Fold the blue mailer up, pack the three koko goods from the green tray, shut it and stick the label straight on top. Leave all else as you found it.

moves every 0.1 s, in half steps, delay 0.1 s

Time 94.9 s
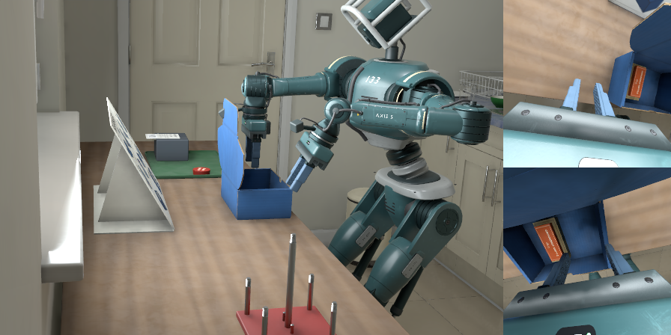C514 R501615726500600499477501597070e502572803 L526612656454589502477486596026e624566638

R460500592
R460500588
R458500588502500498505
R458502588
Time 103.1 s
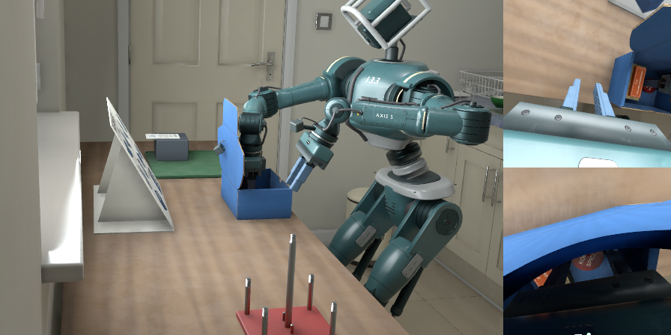C514 R500640715500600500477500597072e508582790 L525612656453588501477486596026e624565638

hold
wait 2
R504464500
R512430503
R519412506497506494500
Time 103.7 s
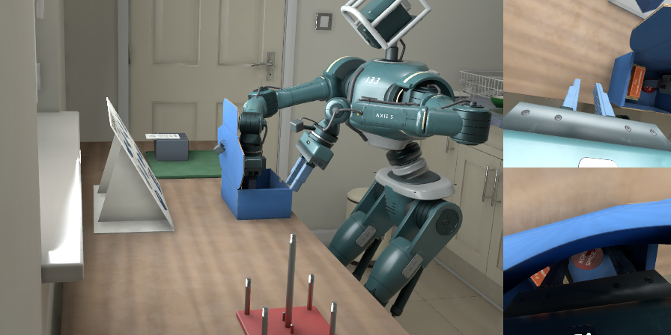C514 R501635715500600500477500597072e508579791 L525612656453589501477486596026e624565638

R527416513491514487497
R529424531483526474500
R527438549478534463500 L496500504
R513454566475538457500 L479500528496500500500
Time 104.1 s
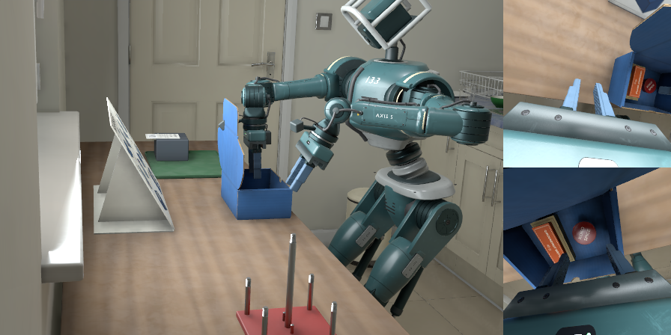C514 R506620718509599493487508599069e505576797 L526612656453588502477486596026e624565638

R500470574475540457496e487548619 L460500552492500499503
R488480587475540457500 L450502567490500497500
R486484591475540457500 L448504567490500497500
R482484589475540457500 L447508565490500499500
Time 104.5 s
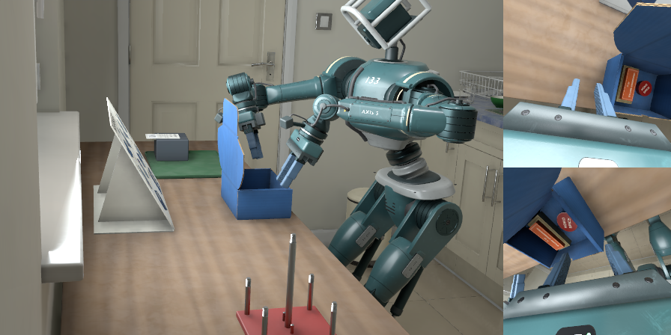C514 R507612733532590470519525595065e501584821 L519612665454589498477491597029e614564638

R477486580475540457496 L449516561490500499500
R458484572474540459500 L458534550490500497500
R441484564474538459500 L466548537492500497500e438506517
R424484550474538459500 L480556518e462510512
